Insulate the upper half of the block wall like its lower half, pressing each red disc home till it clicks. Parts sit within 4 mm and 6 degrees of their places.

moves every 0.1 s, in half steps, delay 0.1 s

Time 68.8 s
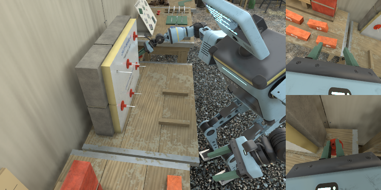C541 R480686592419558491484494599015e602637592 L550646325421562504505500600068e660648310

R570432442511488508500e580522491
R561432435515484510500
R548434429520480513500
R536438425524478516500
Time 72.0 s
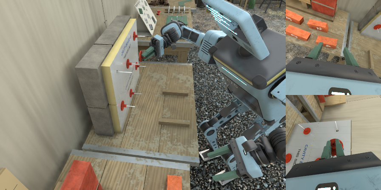C541 R495619458428525435492404472015e548623567 L550646325421562504505500600068e660648310

R504494472e483490479
Re493498491
hold
R500500500
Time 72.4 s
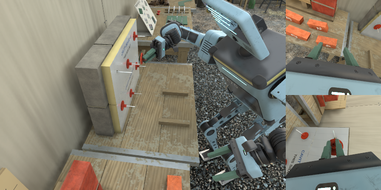C541 R496617450429525434495405470015e543621561 L550646325422562504505500600068e660648310

hold
R500500500502500500500
hold
hold
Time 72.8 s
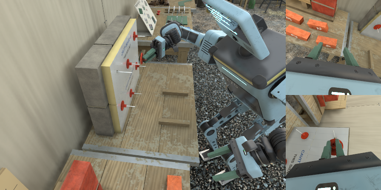C541 R496617450429525434495405469015e543621561 L550646325421562504505500600068e660648310

R495506481
R490514458
R485524429
R480528412
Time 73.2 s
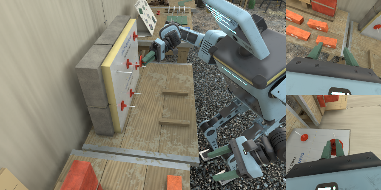C541 R494619444429525434495405469015e540620557 L550646325421562504505500600068e660648310

R470526420
R464518446500500502500e472514445
R467510477
R476502496
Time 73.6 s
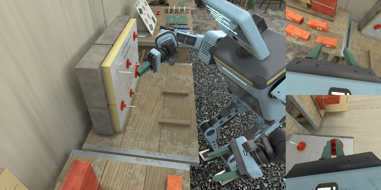C541 R488624429429525434495405469015e531621542 L550647325422562504505500600068e660648310

R481498503
R483498503
R481500503
R479500505
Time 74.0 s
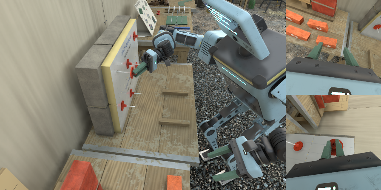C541 R484624429429524434496405469015e530622541 L550646325421562504505500600068e660648310

R467500507
R450500508
R442500511
R444500511e497504493
